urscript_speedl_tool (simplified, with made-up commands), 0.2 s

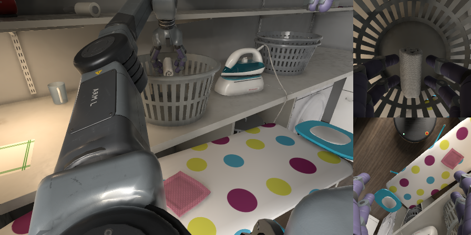R 318 -1 380, 0 100 0, -98 0 19, 151, tips 22 -87 176, 22 87 176, -22 87 176, -22 -87 176. L -35 237 896, 0 93 37, 100 -3 7, 48, tips 22 34 175, 22 -33 175, -22 -33 174, -22 34 175. Camera 464, 0 47 88, 100 1 0

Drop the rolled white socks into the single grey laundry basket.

right: speedl(in_tool([0.000, 0.000, 0.000, 0.00, 0.00, 0.00]), a=5)
right: rq_move(0)
right: set_thumb([0.000, 0.000, 0.000])
right: set_index([0.000, 0.000, 0.000])
right: set_middle([0.000, 0.000, 0.000])
right: set_ring([0.000, 0.000, 0.000])
left: speedl(in_tool([-0.029, -0.004, 0.212, 0.00, -0.01, 0.00]), a=5)
left: rq_move(200)
left: set_thumb([0.000, 0.000, 0.000])
left: set_index([0.000, 0.000, 0.000])
left: set_middle([0.000, 0.000, 0.000])
left: set_ring([0.000, 0.000, 0.000])
